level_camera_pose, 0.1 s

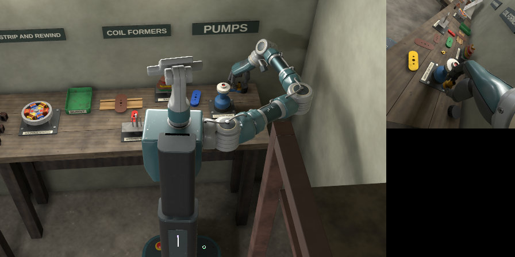R 218 1408 1599, 1 100 -1, -100 1 1, 16, tips 13 31 124, 26 61 125, 7 63 126, -10 40 60, -21 40 54. Base. Camera 1545, 1 73 69, 100 -1 0
R555852650501600499400501501016t500500500i500500500m500500500r500500500l500500500 B500500500

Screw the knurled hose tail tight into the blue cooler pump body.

R555852650500600500411500545001t507535483i495482492m498480491r500501497l500501498
